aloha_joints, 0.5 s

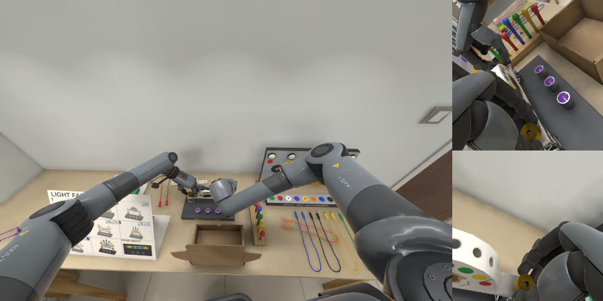R joints 70 38 -109 99 34 -75 134, 545 -88 111, -1 0 -100, 85 -53 0, 18, tips 17 29 123, 25 63 124, 6 63 124, -13 41 61. L joints 54 34 -64 62 106 -65 -82, 581 97 109, -1 0 -100, 26 97 0, 17, tips 17 -29 123, 25 -62 125, 6 -62 124, -13 -40 62. Torso joints 821. Base. Camera 133 -14 783, 73 -13 -67, -17 -99 0
[0.950, 0.586, -1.119, 1.079, 1.843, -1.141, -1.423, 0.18, 0.017, -0.029, 0.123, 0.025, -0.062, 0.125, 0.006, -0.062, 0.124, -0.013, -0.040, 0.062, 1.221, 0.658, -1.899, 1.736, 0.590, -1.301, 2.332, 0.19, 0.017, 0.029, 0.123, 0.025, 0.063, 0.124, 0.006, 0.063, 0.124, -0.013, 0.041, 0.061, 0.821, 0.000, 0.000, 0.000]

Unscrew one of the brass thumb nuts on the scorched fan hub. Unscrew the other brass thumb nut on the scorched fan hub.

[0.814, 0.838, -1.261, 1.572, 1.204, -0.579, -0.144, 0.02, 0.019, -0.048, 0.117, 0.024, -0.052, 0.121, 0.006, -0.054, 0.121, -0.013, -0.041, 0.057, 1.299, 0.854, -2.084, 1.774, 0.191, -0.664, 1.931, 0.03, 0.018, 0.049, 0.117, 0.024, 0.053, 0.121, 0.006, 0.054, 0.121, -0.013, 0.042, 0.058, 0.821, 0.000, 0.000, 0.000]
